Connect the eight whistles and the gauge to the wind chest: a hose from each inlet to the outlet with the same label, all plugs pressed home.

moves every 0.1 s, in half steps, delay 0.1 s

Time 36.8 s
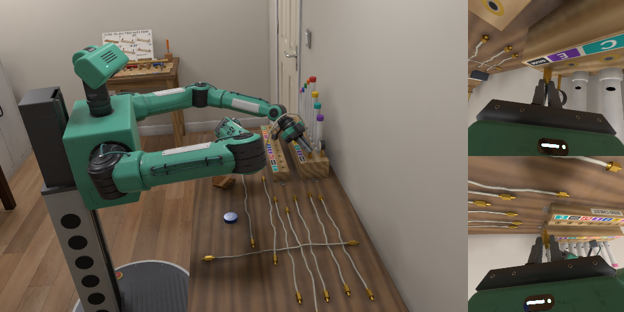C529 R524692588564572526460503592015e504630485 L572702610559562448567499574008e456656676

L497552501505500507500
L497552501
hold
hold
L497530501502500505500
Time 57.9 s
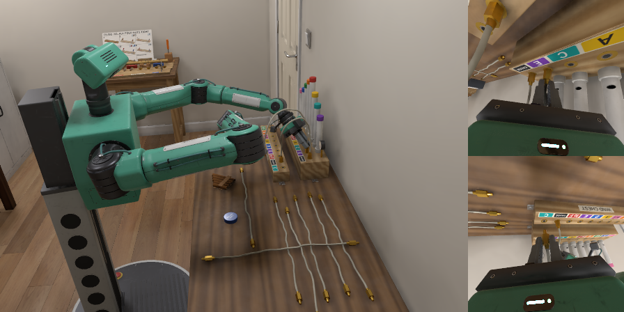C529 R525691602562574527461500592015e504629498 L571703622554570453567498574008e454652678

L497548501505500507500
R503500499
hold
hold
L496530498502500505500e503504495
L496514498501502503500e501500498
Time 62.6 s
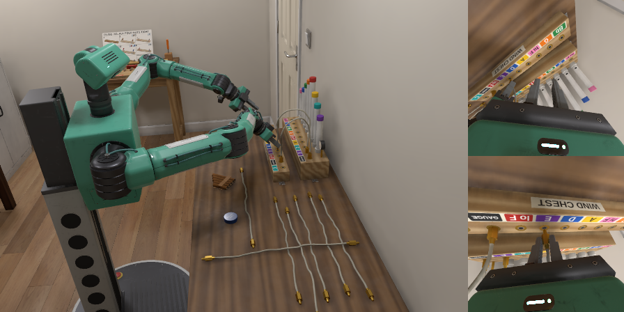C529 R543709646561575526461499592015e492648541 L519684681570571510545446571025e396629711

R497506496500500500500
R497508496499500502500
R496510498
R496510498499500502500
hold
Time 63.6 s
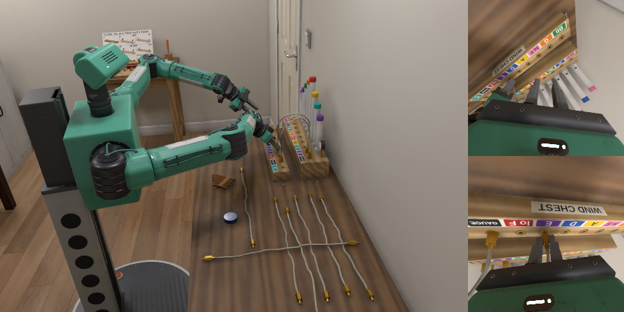C529 R543712646560575526461499592015e492650542 L519684681570571510545446571025e396629711

R497530496497500505500
R497534496e492516516
R496532498
hold
hold
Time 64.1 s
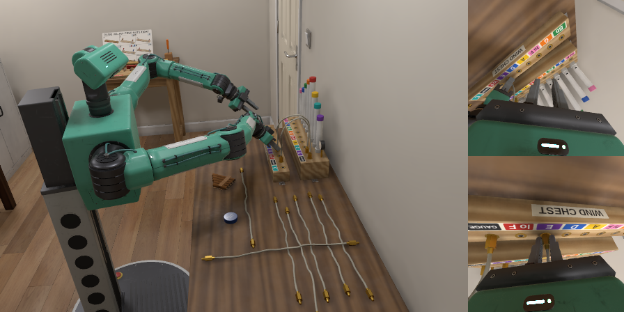C529 R543713646560575526461499592015e491651543 L519684681570571510545446571025e396628711

hold
R499516497499500502500
R499508497500500500500
R499502497500500500500
R499500497502500501511
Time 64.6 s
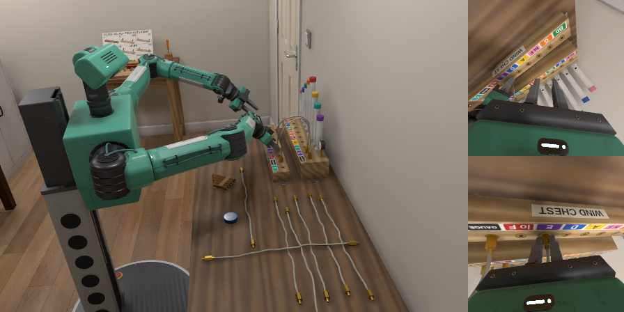C529 R543713646561575526461500592015e491651542 L519685681570571510545446571025e396629711

hold
hold
R498494499
R495490497 L497496494
R481474490 L491500482502500505500
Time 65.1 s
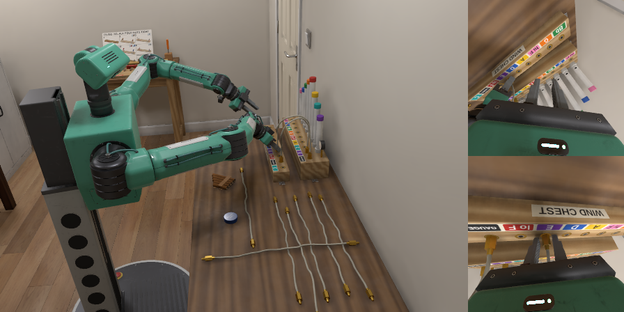C529 R543713646561575527461499592026e492651542 L519684681570571510545446571025e396629711

R463454480 L484502462502500510500
R449436468498498499500e516450470 L475504439504502514500
R444432457496496500500 L470508425504502518500
R449444430489486503500 L464510415505502521500
R460464400481474506500 L464510411506502523500e555468477
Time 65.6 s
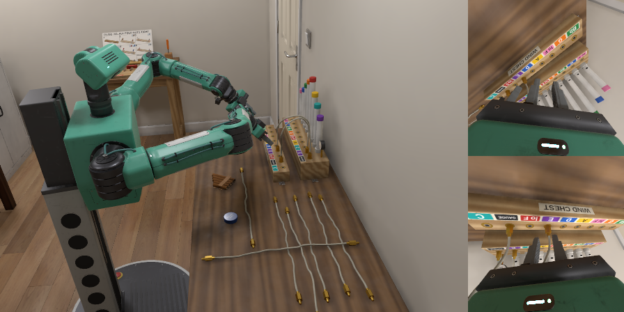C529 R532701639560575527459501591026e496641534 L514686668562578511551450570025e400626710

R472482377476466507500 L463512408506502523500e560464473
R478494366472462510500 L462510405506502523500e564464468
R482500364470460509500 L460510409506502523500e567468463
R481500361470458509500 L462510410506502523500e569470460
R481500361470458509500 L462510410504502522500e569470455
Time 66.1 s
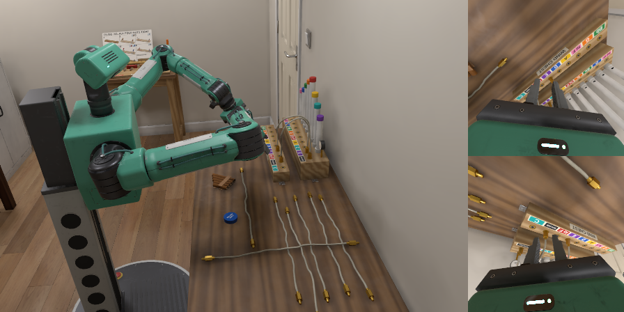C529 R526697608547585525432516572026e503631506 L505689645545588514562458566025e415617703

R483500362468460508500 L460510409504502522500
R483500362468460508500e489476392 L460508409506502523500
R483500362470460509500e483478396 L462510410506502523500
R484500360470460509500e477482393 L462508410505502521500
R483500362470460509500e473488397 L462508410505502521500
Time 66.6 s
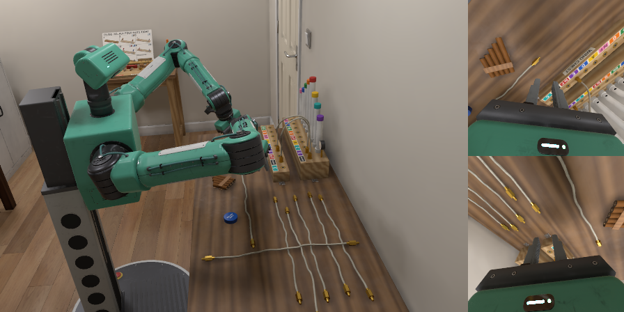C529 R522698573533593516411525538026e501624476 L495692622527595518571468563025e433610689

R484500360470460509500e467492399 L462508410506502523500
R483498362470460509500e464492406 L464508411506502523500
R484498360468460508500e458492408 L461508411504502522500
R484498363468460508500e456494413 L461508411504502522500
R484498363470460509500e450498415 L460508413504502522500
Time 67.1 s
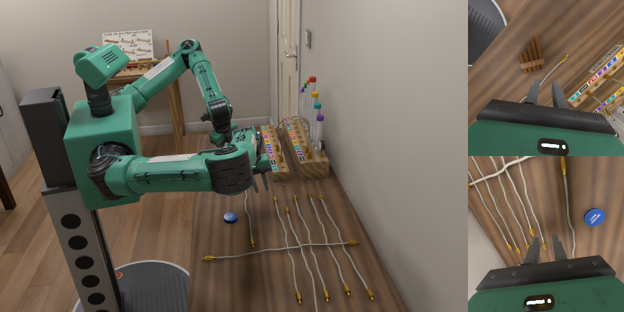C529 R518698537524597500403524497026e492621450 L486694598508597522577480561025e451606670

R485498361470460509500e446502415 L462506414504502522500
R485498361470460509500e442508417 L461508411504502522500
R486496364470460509500e438510420 L462506414504502522500
R487496366471460507500e434512424 L463506420505502521500
R489496376472464506500 L467504430504502518500
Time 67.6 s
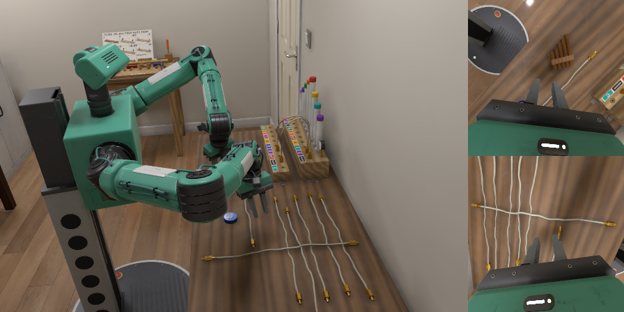C529 R514697501519597483409511459026e477622427 L476696575488596526581494559025e464609648

R490496404477472506500 L474504447502502513500
R492496434484480505500 L484502467500500509500
R495498468490490502500 L492502485500500504500
R497498489
hold
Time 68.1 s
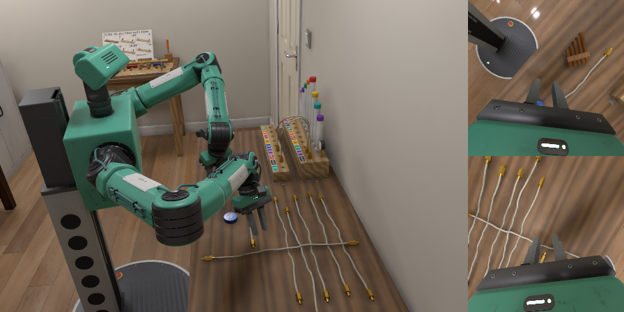C529 R513697483520594473419500442026e465626415 L472697565480594528582500558025e469612636

hold
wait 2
R498498504 L497498505
hold
L497498505
hold
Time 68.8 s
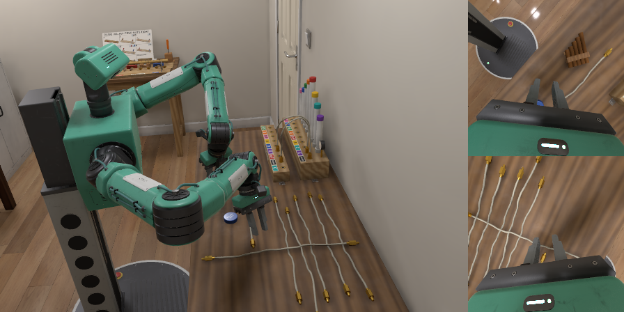C529 R513697483520594472418500442026e465625415 L472697565480594528582500558025e469612636

hold
hold
B500497491
B500490475
B499484458
B499480449
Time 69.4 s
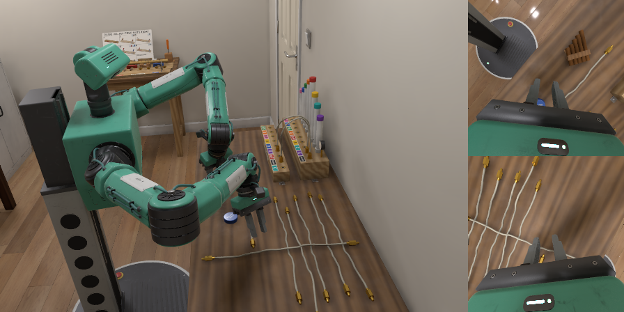C529 R511696478519594471417500445026e461626411 L473697562481594528583500555025e472612632

B499481449
B499485461
B500493481
hold
hold
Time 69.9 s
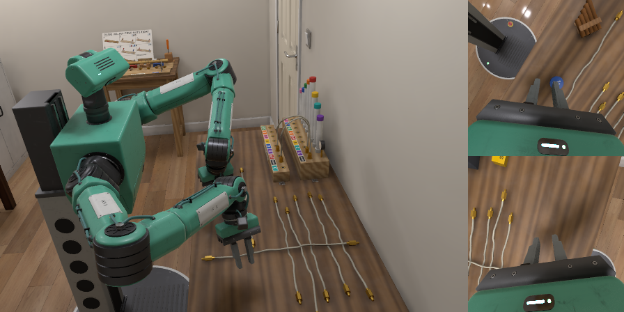C529 R500697449515594470410501457026e442625392 L474697538485594532590500543025e484612609

hold
hold
hold
hold
hold
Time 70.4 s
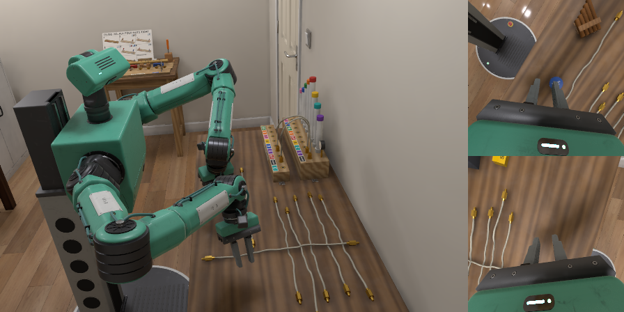C529 R500697450515594469410500457026e442626392 L474697539485594531590500543025e484612609

R527498510496490498500 L495498497502492501500
R558498515496480495500 L488498489505482503500
R592498524494468494500 L483500480506470506500
R613496530490460493500e565480548 L480500474508462506500
R624498539490456490500e569480554 L478500465511454508500
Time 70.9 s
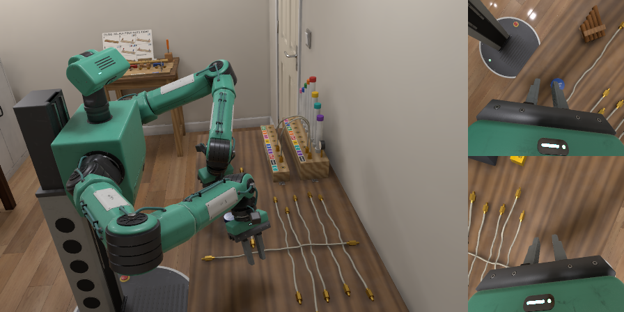C529 R511697453521593469416501446026e448624396 L473697536479593532585500553025e484613606

R626500544490454488500e566488555 L478504457510450510500
R624504552490452488500e567498558 L482510445510450512500
R622510560491452486500e564504559 L487514439510450512500
R617514569494452486500e561512560 L494518431507450513500
R612518575494452486500e559518560 L499522425504448514500
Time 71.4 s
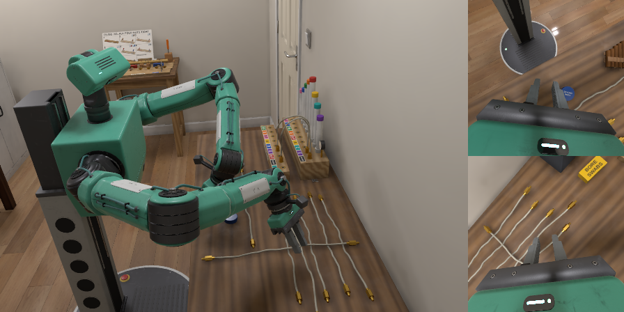C529 R544698465541587473444500417026e466621411 L468699524458587527554500584025e486618596

R608522582495450484500e558526562 L508528416504448514500
R603528588496450482500e553530562 L517534412504450514500e508584459
R592532592498450483500e550534563 L523538410501452514500e507596461
R582538593499452484500 L524540416500456513500e503600470
R564546579500460487500 L521548434500466509500e500586470
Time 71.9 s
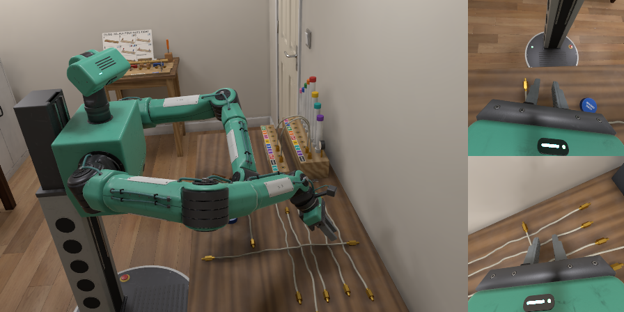C529 R571705486559580491484500401026e480627427 L472707502439579508512500599025e487635585

R544556557498472490500 L514558456500476504500
R522554532499484493500 L508556477499488502500
R508546515 L502544492
R500528504501498498500 L498526499498498499500
R497510501
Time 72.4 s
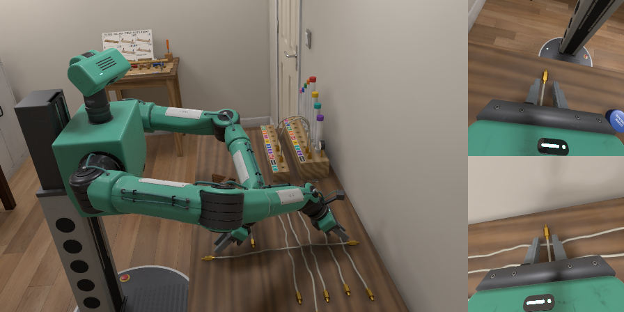C529 R582718498566575504507500400026e486637436 L475720491434575496493499600025e487651579

R497498501
hold
R501500503 L495500502
R517508502501502494500 L481510501500500504500
R531518501501504489500 L466522500499500511500
